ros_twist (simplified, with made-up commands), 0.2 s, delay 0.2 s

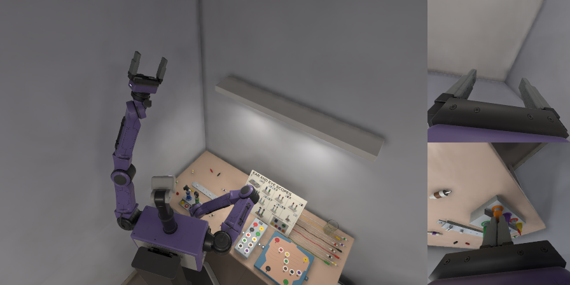R 361 8 60, 41 31 -86, -60 80 0, 6. L 341 89 1160, 36 -32 87, 69 -54 -48, 94. Base. Camera -367 -334 1577, 66 18 -73, 26 -96 -1

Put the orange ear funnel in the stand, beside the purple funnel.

right_twist: {linear: {x: 0.000, y: 0.000, z: -0.020}, angular: {x: 0.00, y: 0.00, z: 0.00}}
right_gripper: {position: 0.021}
left_twist: {linear: {x: 0.000, y: 0.000, z: 0.000}, angular: {x: 0.00, y: 0.00, z: 0.00}}
left_gripper: {position: 0.094}
cmd_vel: {linear: {x: 0.000, y: 0.000}, angular: {z: 0.00}}
